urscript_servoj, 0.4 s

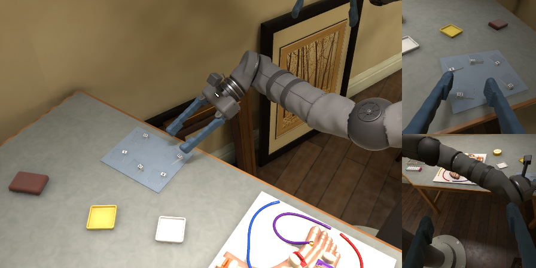R joints 4 53 21 137 -104 101 -59, 365 -222 286, 25 79 -56, 96 -29 2, 124. L joints 61 -14 -80 45 30 -104 -50, 723 -30 61, 74 45 -50, 51 -86 0, 54. Camera 681 645 753, -1 -71 -71, -100 2 0
servoj([0.0650, 0.9217, 0.3684, 2.3883, -1.8164, 1.7580, -1.0219]) # right
rq_move(0) # right
servoj([1.0619, -0.2390, -1.3980, 0.7917, 0.5294, -1.8081, -0.8799]) # left
rq_move(144) # left

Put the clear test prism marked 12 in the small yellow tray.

servoj([1.0527, -0.3038, -1.4483, 0.6030, 0.4832, -1.6565, -0.8936]) # left
